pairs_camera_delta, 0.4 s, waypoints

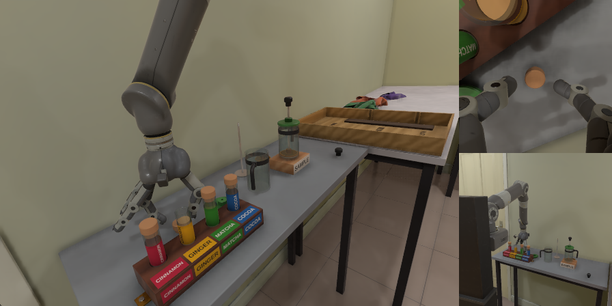R -132 147 564, 10 93 36, -98 16 -12, 49, tips 0 -38 176, 30 125 157, 0 35 178, -30 124 157. Base. Camera 382, -10 -93 -36

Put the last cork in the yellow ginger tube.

position x=+2 y=+19 z=+9 rotation rx=+0.1 ry=+0.0 rz=+0.0 grip=-12 thumb thumb_x=+0 thumb_y=+7 thumb_z=+0 index index_x=+0 index_y=+0 index_z=+0 middle middle_x=+0 middle_y=-5 middle_z=+0 ring ring_x=+0 ring_y=+0 ring_z=+0 | base forward=+0 left=+0 turn_left=+0.0
